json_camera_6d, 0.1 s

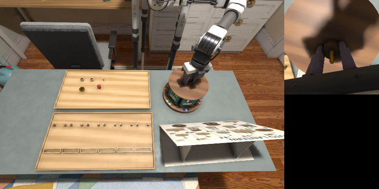R 234 -68 698, -3 51 86, 96 -23 16, 30. Base. Camera 1509, 2 -51 -86
{"arm": {"position": [0.234, -0.068, 0.698], "rotation": [-0.279, -0.831, 0.481, 0.960, -0.227, 0.163], "gripper": 0.030}, "base": [0.000, 0.000, 0.000]}

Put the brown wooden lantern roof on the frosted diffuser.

{"arm": {"position": [0.234, -0.068, 0.698], "rotation": [-0.279, -0.831, 0.481, 0.960, -0.229, 0.161], "gripper": 0.044}, "base": [0.000, 0.000, 0.000]}
